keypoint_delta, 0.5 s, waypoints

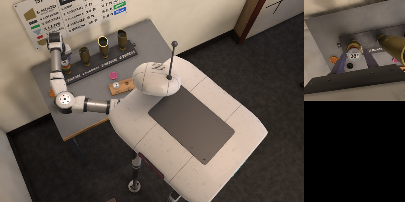R -434 1584 953, 0 100 0, 85 0 53, 54. Base. Camera 1719, 4 91 41, 100 -5 0

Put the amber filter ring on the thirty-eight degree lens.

R494456490491499494508499508 B500500500
